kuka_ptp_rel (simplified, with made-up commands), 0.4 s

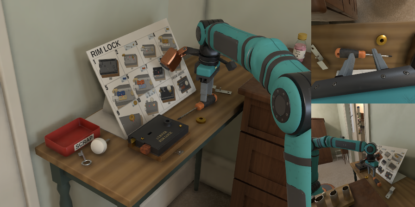R joints 11 19 81 0 80 -52, 831 -145 72, 0 0 -100, -66 76 1, 46. Base. Camera -200 497 725, 79 -35 -50, -40 -92 1

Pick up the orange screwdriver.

PTP_REL {A1 0.69, A2 1.24, A3 -1.84, A4 0.08, A5 0.17, A6 30.46}
